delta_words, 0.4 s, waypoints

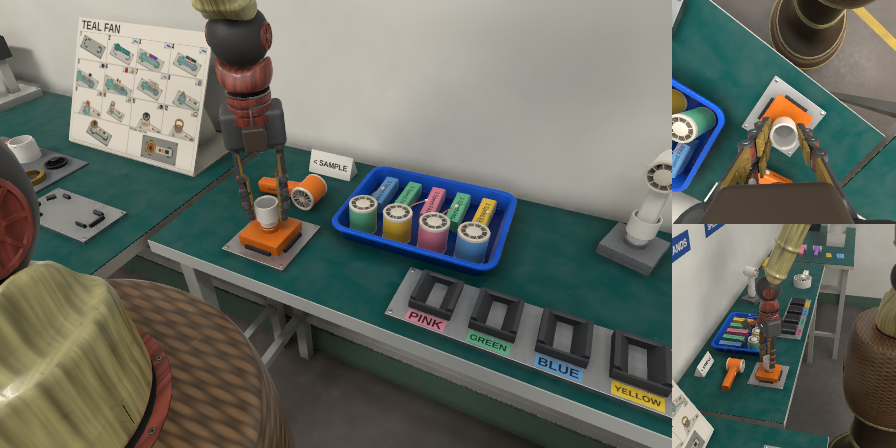R -136 439 616, -1 100 0, -98 -1 -18, 39. Camera 515, -3 62 79, 100 4 0

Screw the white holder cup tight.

R away 1 cw 11 close 9
